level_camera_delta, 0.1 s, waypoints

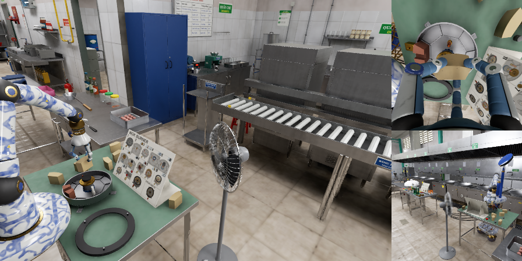R -584 680 1024, 0 100 0, 88 0 48, 42, tips 0 -30 146, 22 11 146, -28 16 147. Base. Camera 880, 1 44 90, 100 -3 0

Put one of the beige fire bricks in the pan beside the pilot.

R463508521501512501485t500503499i490502497m515492494 B500500500
